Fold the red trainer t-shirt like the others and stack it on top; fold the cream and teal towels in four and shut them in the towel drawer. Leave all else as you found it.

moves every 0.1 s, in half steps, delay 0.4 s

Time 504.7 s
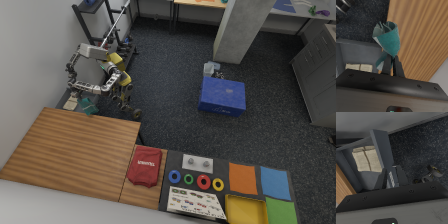C561 R200880570489593464514538592026e234813655 L286815456496597476484476404008e358780461

L463500519496500502500
L463500519494500501500
L463498519494502501500
L463498519496502502500
L463500519495500504500
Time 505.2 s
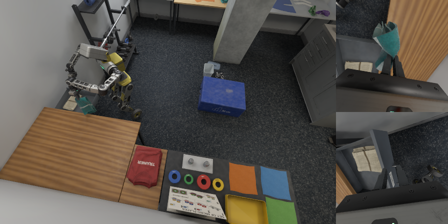C561 R200880570489593464514538592026e234813655 L279815459495596473484473405008e351779463

L463500519493500503500
L463500519494502501500
L463500519496502502500
L464500517495500504500
L464500517493500503500
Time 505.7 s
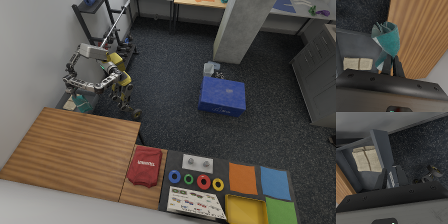C561 R200880570489593464514538592026e234813655 L269815465493595469485469406008e342778467

L463502519494500501500
L463506519494500501500
L466510518493500503500
L467514516
L467516516493500503500
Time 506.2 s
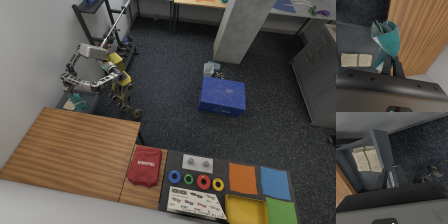C561 R200880570489593464514538592026e234813655 L259815470491593465485464408008e333777472

L467520516493500503500
L469522518493500503500
L469522518493500503500
L470522516493500503500
L470524516494500501500
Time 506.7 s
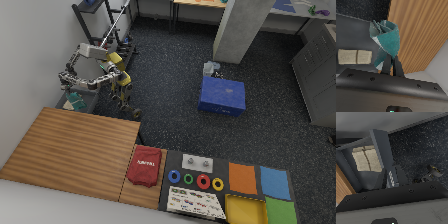C561 R200880570489593464514538592026e234813655 L250818474490592461486460409008e324778477

L472526513494500501500
L477528509493500503500
L482530502493500503500
L487534498492500502500
L492536494492500502500
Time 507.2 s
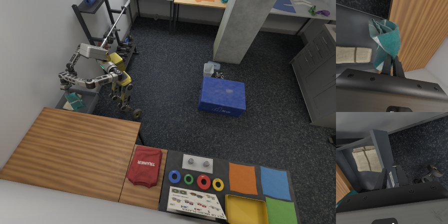C561 R200880570489593464514538592026e234813655 L240826479488589456487455412007e315782484

L496538492492500502500
L498538489492500502500
L497536486492500502500
L498534484492500502500
L498532484492500502500
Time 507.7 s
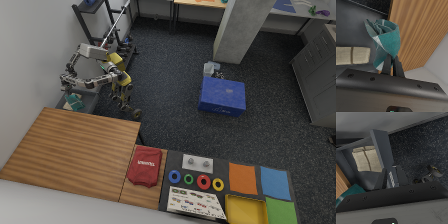C561 R200880570489593464514538592026e234813655 L236835479487586451488449415007e313787486

L497528483492500502500
L496526481494500501500
L496526481494500501500
L497522479492500502500
L497520479
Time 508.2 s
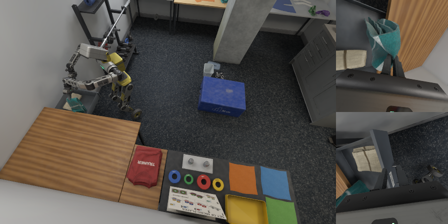C561 R200880570489593464514538592026e234813655 L236844476486583445489444418007e312791485

L496520481497500501500
L496518478497498501500
L496516481
L499510487497500501500
hold
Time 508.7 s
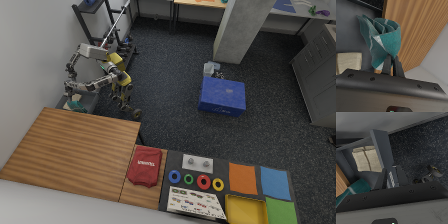C561 R200880570489592464514538592026e234813655 L235851470485579441489439421007e312795485

hold
hold
hold
hold
hold
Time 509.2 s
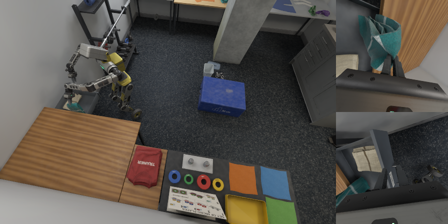C561 R200880570489593464514538592026e234813655 L234854467486579440490438422007e312797485

hold
hold
hold
hold
hold
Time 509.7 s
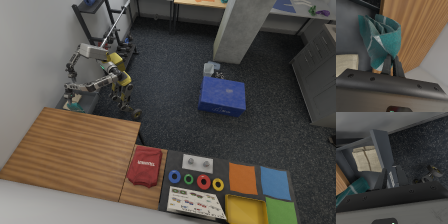C561 R200880570489593464514538592026e234813655 L234854467485579440490438422007e312797485

hold
hold
hold
hold
hold
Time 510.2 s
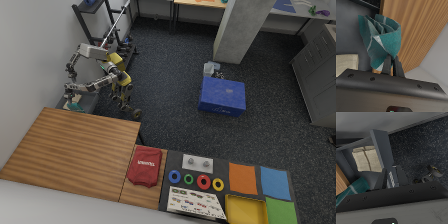C561 R200880570489593464514538592026e234813655 L234854467485579440490438422007e312797485

hold
hold
L497510505500500500500
L493520510
L494524513503500499500
L496522514
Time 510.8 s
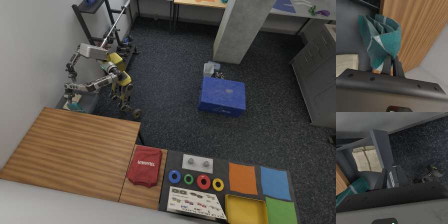C561 R200880570489593464514538592026e234813655 L234854467485579440490438422007e312797485

L499520519503500499500
L502516523
L502512526504502498500
L504512527
L505512528504500498500
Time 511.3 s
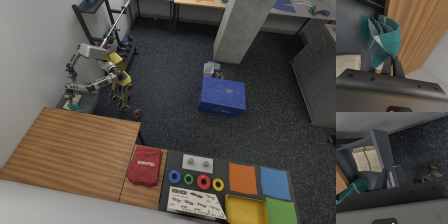C561 R200880570489593464514538592026e234813655 L233858469486580441490440421007e310799487

L506512531505500496500
L505512532505500496500
L505514532505500496500
L505514532507500497500
L507514533507500497500
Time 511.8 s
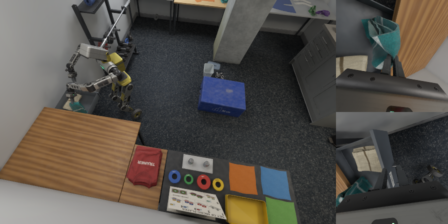C561 R200880570489593464514538592026e234813655 L234862477487582445488443419007e309801488

L507516533507500497500
L505518535507500497500
L505518535507500497500
L505520535507500497500
L507520533507500497500
